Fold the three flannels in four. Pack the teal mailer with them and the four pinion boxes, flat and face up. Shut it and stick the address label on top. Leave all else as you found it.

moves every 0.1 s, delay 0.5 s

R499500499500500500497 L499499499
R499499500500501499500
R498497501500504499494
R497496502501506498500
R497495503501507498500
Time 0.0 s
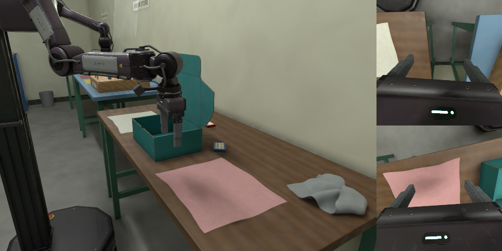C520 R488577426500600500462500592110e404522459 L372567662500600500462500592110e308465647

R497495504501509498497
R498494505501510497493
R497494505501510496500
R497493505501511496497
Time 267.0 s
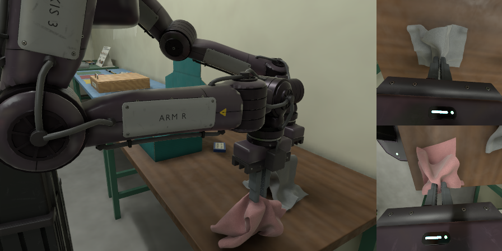C520 R538584362500600500588500548009e459527316 L568594417500600500451500587004e494506440

Le510487495
Le509487494
Le508489494
Le507489494
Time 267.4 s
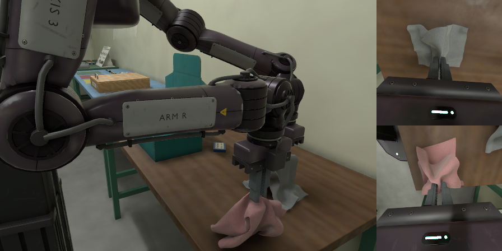C520 R538584362500600500588500548009e459527316 L568594418500600500451500587004e499499441

Le506490494
Le506491495
Le505491496
L498499500e505491496
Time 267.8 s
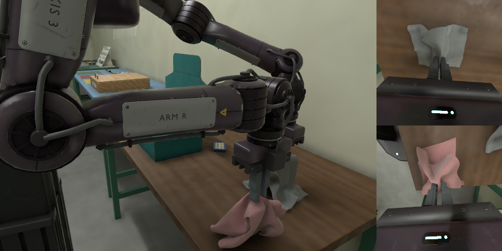C520 R538584362500600500588500548009e459527316 L568594418500600500451500587004e503494440

Le505490495
hold
hold
Re504500494
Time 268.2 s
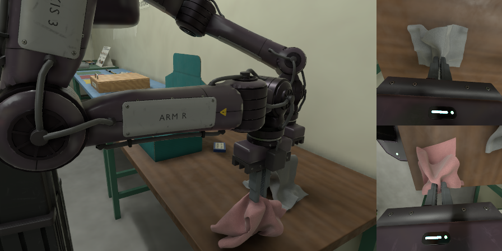C520 R538584362500600500588500548009e459527316 L568594418500600500451500587004e506490439

hold
R498499500e507501493
Re509501493
hold
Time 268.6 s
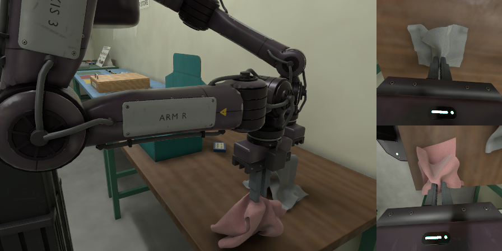C520 R538584362500600500588500548009e459527316 L568594418500600500451500587004e507486438

Re510502497
hold
Re513502498
Re516502498
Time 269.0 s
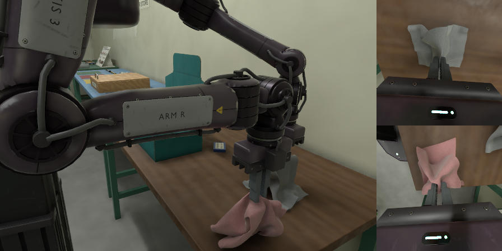C520 R538584362500600501588500548009e460527314 L568594417500600500451500587004e507486438

Re516502499
Re516502500
Re516502501
Re518502501
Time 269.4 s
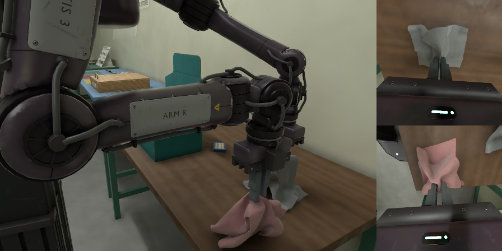C520 R537584362500600501587500549009e463527312 L568594417500600500451500587004e507487438

Re519502500
Re520501500
Re521500500
R499496500500497499500 L497496501
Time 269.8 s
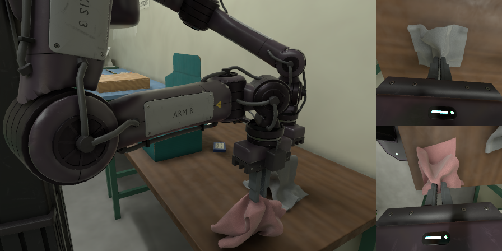C520 R538584362500600501587499549009e469528311 L568594417500600500451500587004e507486438

R499493500500494497500 L496494501e501494506
R499491500501491496500 L495491502500501499500
R499489500501488495500 L495490502
R499487500501487494500 L495489502
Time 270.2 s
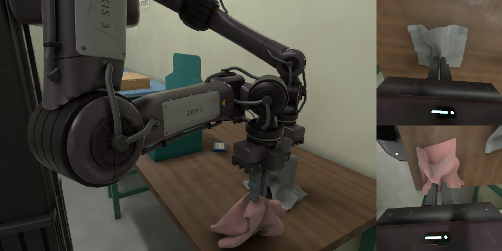C520 R537584362500600501587499548009e476528310 L568594417500600500451500587004e507487438

R500486500501486494500 L495488502
R500487500502484493500 L494488502500501500500
R501488500502484493500 L494487502
R499489501502484493500 L494486503500501499500
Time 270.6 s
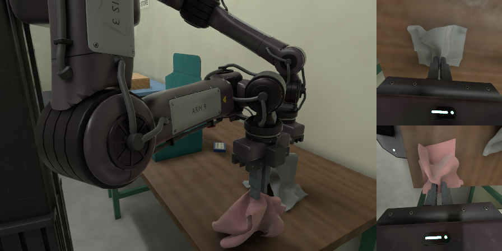C520 R538582362504600501583496556009e477528308 L567592418501600500452500588004e508484443

R500491501501484493500 L494486503
R500494500499485495500 L493486502
R500496498498485497500 L493487502501501499500
R501496497497484498500 L494488502
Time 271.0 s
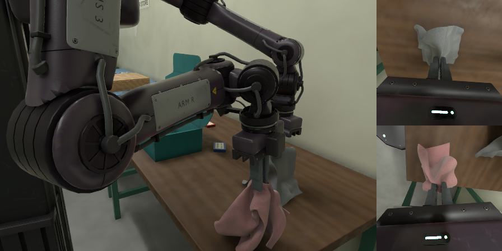C520 R538576361513599506567487573009e471527306 L566587418501600501452500588004e508482449

R500497498497484498500 L494488502
R501497497497483498500 L493489503
R500496497497483498500 L492491503500501500500
R500496498496483497500 L491492503e498493508
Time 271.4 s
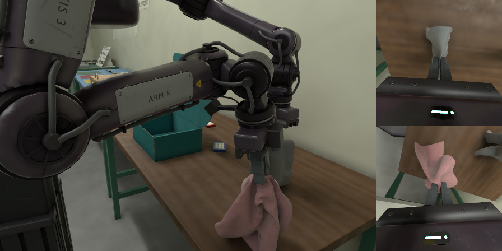C520 R538573362519598511546481587009e460526311 L563581419502600500453501588004e507479455

R500497497496483498500 L491492503500501499500
R501498496497482498500 L491493504
R501498496497482498500 L490493503500501500500
R501497496496483498500 L488493504
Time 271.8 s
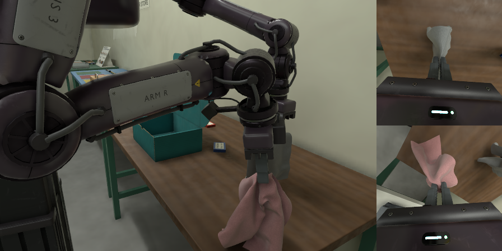C520 R539571360520597511522484596009e458525310 L561577420503600501454500589004e506476460

R501497496496483498500 L487493505500501500500
R501498496497483498500 L486493505
R501499495497483497500 L485493505500501500500
R502499496496483497500 L484493505
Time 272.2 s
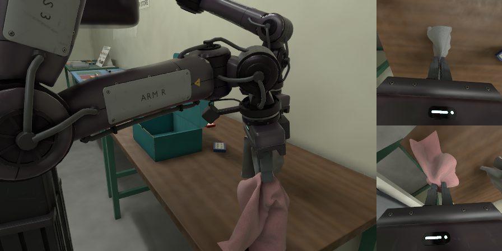C520 R540570359520597511495489599009e456525309 L558573422504600502455500589004e504474465

R502498496496483498500 L484493506500501499500
R501499495497484498500 L484494506
R501499495497484498500 L483494506500501500500
R501499496497484498500 L483494506501502500500
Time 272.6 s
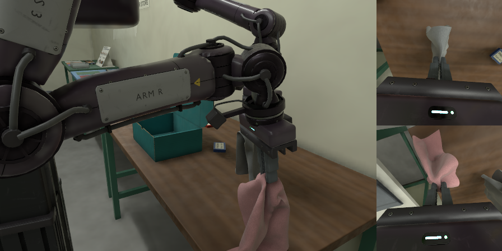C520 R541570357519597511468495595009e454524309 L552571424504600502457500590004e501472470

R501499496496484498500 L483494506
R501499494496484498500 L482494506500501500500e491494511
R501499493496484498500 L482494506500501500500e492489511
R501500494496483498500 L481495506500501500500e491489512
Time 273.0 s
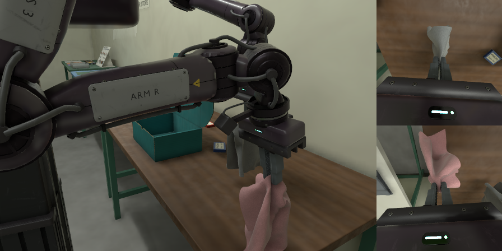C520 R542569355520597511445502583009e452524311 L546568427505600502458501591004e497471477

R500500493496483498500 L481495506500501500500
R500499492496483498500 L482495507500501500500
R500499493496483498500 L482495507500501500500
R500500493497483498500 L482495506500501500500
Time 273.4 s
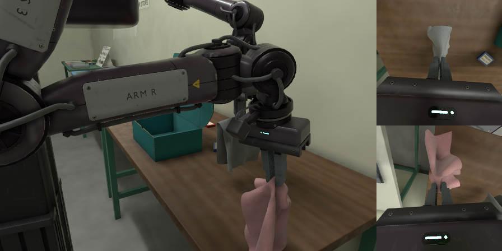C520 R543569353520598510426508567009e450523313 L539566430505600502460500592004e493469482

R500500492497484498500 L482495505500501500500
R500499492496484498500 L483495505
R500499492496484498500 L484496506501501500500
R500500492496484498500 L484496505
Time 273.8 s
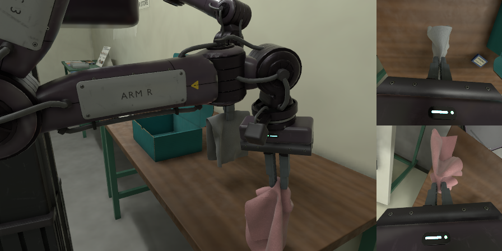C520 R544569350520598510411514544009e448523315 L531563433505600502461500592004e488466487

R499500492497485498500 L485496505500501499500
R499499492497486498500 L486496505
R499499493497487498500 L486496505500501500500
R500499493497488498500 L486496504
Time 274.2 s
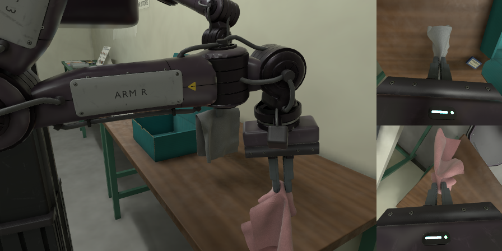C520 R544569347520598509403518519009e446522318 L523561436505600502462500593004e483465492

R500500494497488499500 L488497503
R500500494498490499500 L490497503500501500500
R500500496499494499500 L491497502
R499499498 L494498501
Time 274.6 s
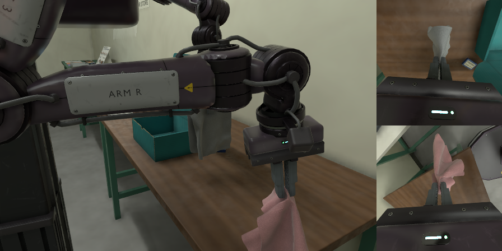C520 R544569344520598509402521495007e444521322 L517560438506600502464500593004e477464495

Re503502493 L497499500
R499500499500500500500
R499500499499498500500 L498499500
R499500497499496500500 L495498501
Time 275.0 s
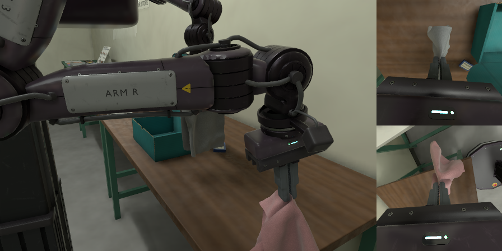C520 R544569341521597508405522476002e443521324 L512559440506600502465500594004e473463498

R499499497499496500500 L495498501
R499499499 L497499500
hold
hold
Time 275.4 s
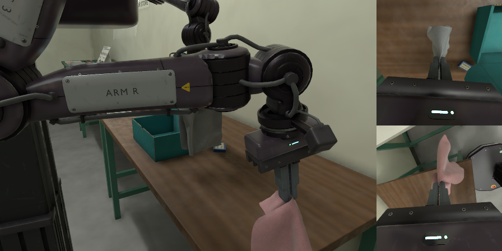C520 R544569341521597508406522474002e443521323 L510558441506600502465500594004e471463499

hold
hold
hold
R499500498
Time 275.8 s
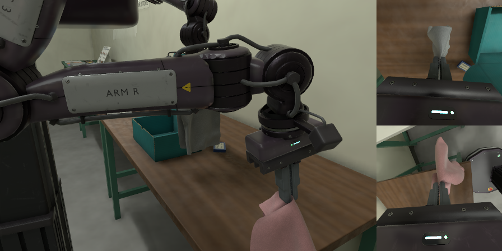C520 R544569340520598508407522470002e443521323 L509558441506600502465500594004e470463499

L499499498
hold
hold
hold
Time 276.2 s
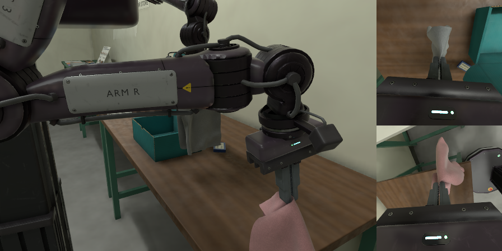C520 R544569340520598508407522470002e443521323 L509558441506600502465500594004e470463499

hold
hold
hold
hold
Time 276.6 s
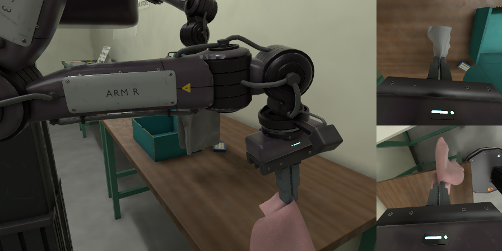C520 R544569340520598508407522470002e443521323 L509558441506600502465500594004e470463499

hold
hold
hold
hold
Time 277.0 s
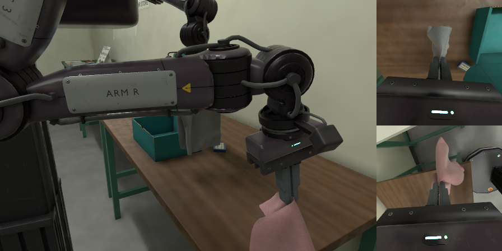C520 R544569340520598508407522470002e443521323 L509558441506600502465500594004e470463499

hold
hold
hold
hold
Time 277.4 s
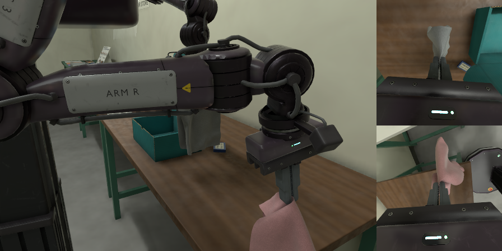C520 R544569340520598508407522470002e443521323 L509558441506600502465500594004e470463499

hold
hold
hold
hold
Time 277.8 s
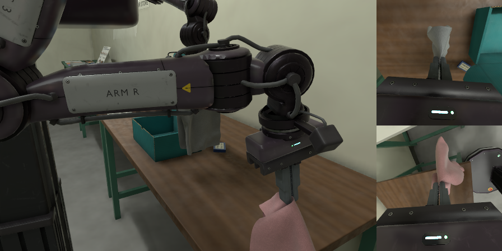C520 R544569340520598508407522470002e443521323 L509558441506600502465500594004e470463499

hold
hold
hold
hold
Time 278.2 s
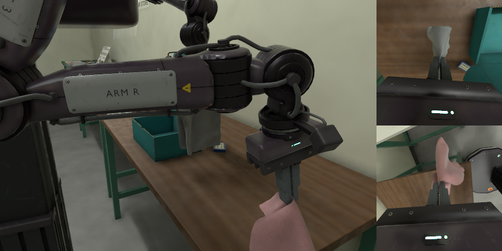C520 R544569340520598508407522470002e443521323 L509558441506600502465500594004e470463499

hold
hold
R498496502501500499500 L498501503
R497492506 L496502506500499500500e494497503
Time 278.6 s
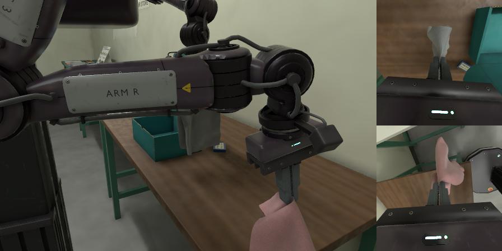C520 R544569340520598508407522470002e443521323 L509558441506600502465500594004e470463499

R495489508501501498500 L495503509500498500500
R495487509501501498500 L495504510500498501500
R494486511502501498500 L494505511500497501500
R495484511502502498500e504499478 L494505513499497501500
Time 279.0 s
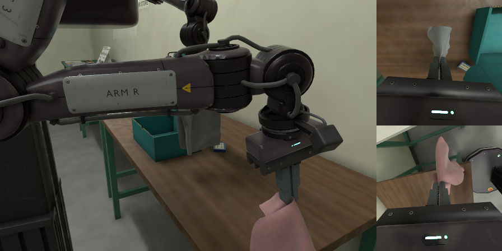C520 R544569340520598508407522470002e443521323 L509558441506600502465500594004e470463499

R494483512502502497500 L493505515499497501500
R494484514502501497500 L493506516500496501500
R493484514502502497500 L493506516500496502500
R494484514502502497500 L492506516499497502500
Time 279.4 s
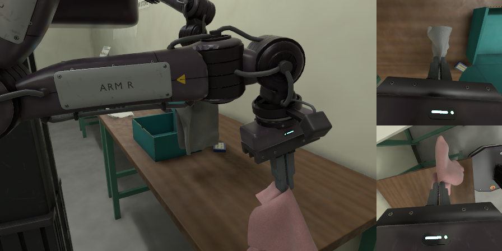C520 R543565344523597509408525471002e442520319 L508560445505600502463500593004e467463501

R494486515503502497500 L492506516499497501500
R494488515503502497500 L492506516500497501500
R493492514502502497500 L492506516500498501500
R494495514502502497500 L492506516500498501500
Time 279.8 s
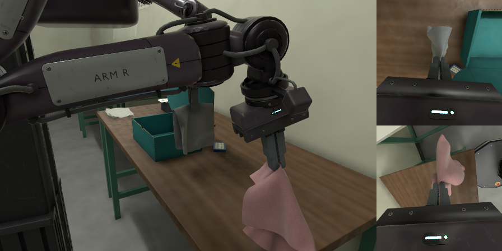C520 R540558350527596511408529474002e444519308 L505562452504600501458500591004e460463503

R494497514503503499500 L492506515
R493499514503504500500 L491506514500499500500
R493499516502505500500 L491505513
R493499516502505500500 L491504513
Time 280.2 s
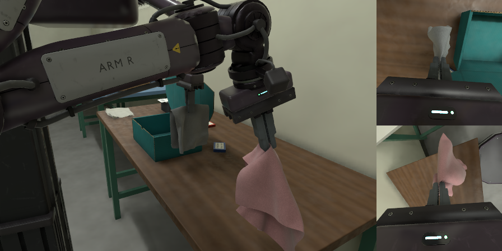C520 R538552357532594513409534478002e452517293 L502565459501600500454500589004e453463504

R493500517502505500500 L492504513
R493500518502505500500 L492504512
R494499517502506500500 L492504512
R494499517502506500500 L491504513
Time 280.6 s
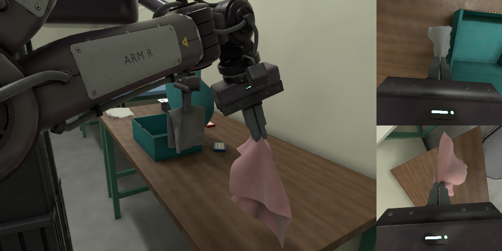C520 R536551363535592514409537484002e465515283 L499568467500600500452500588004e447463505

R495499516503506500500 L491504512
R496500515503506500500 L492504512
R497500514502506500500 L492504512
R498499512502506500500 L492504512
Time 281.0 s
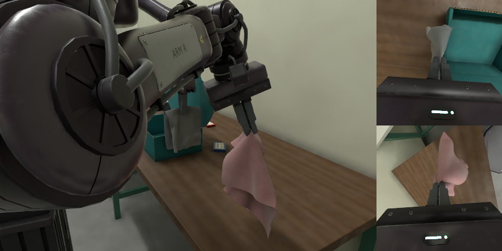C520 R533551371537592513408538492002e484514280 L495571473500600500452500588004e441462506

R500499510503506500500 L492505511
R502500507503506500500 L492505510
R503501505502507501500 L493505510
R505503505503507501500 L493506509
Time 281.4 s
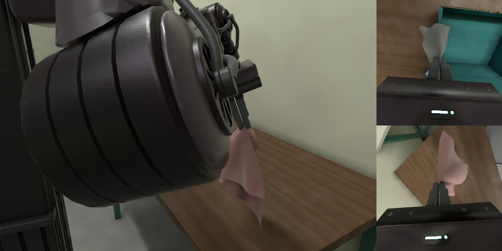C520 R532551379539591513408539503002e495515284 L492573479500600500452500588004e436462506

R507506506503506501500 L493507509
R508508506503507501500 L494508510
R509511506503507501500 L494508509
R511513507503507501500 L494508509e503500500
